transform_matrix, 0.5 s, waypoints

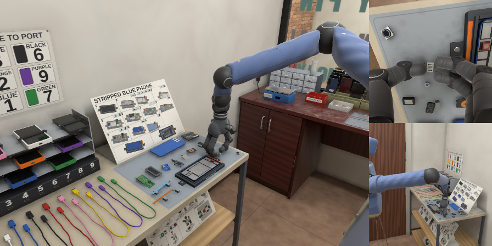R 767 -217 4, 0 0 -100, 7 100 0, 12, tips 0 -18 159, 15 16 160, -15 17 160. Base. Camera 84 557 636, 69 -58 -42, -65 -76 -1
matrix: -0.998 0.065 -0.002 0.767 0.065 0.998 0.002 -0.217 0.002 0.002 -1.000 0.004; gripper: 0.012; thumb: 0.000 -0.018 0.159; index: 0.015 0.016 0.160; middle: -0.015 0.017 0.160
base: 0.000 0.000 0.000

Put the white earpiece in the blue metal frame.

matrix: -0.998 0.065 -0.001 0.767 0.065 0.998 0.003 -0.217 0.001 0.002 -1.000 0.004; gripper: 0.001; thumb: 0.000 -0.013 0.159; index: 0.015 0.012 0.160; middle: -0.015 0.008 0.160
